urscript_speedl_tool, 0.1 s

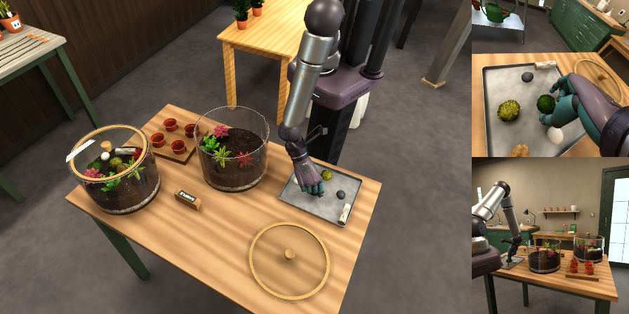R 243 899 633, 25 96 7, 28 0 -96, 36, tips 15 12 124, 15 82 125, 6 43 75, -10 40 66, -22 39 60. Base. Camera 930, -3 75 66, 100 4 0

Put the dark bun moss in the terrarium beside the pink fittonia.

speedl(in_tool([-0.009, 0.000, 0.009, 0.00, 0.00, 0.00]), a=5)
rq_move(158)
set_thumb([0.000, 0.000, 0.000])
set_index([0.000, 0.000, 0.000])
set_middle([0.000, 0.000, 0.000])
set_ring([0.000, 0.000, 0.000])
set_little([0.000, 0.000, 0.000])
set_base([0.000, 0.000, 0.00])
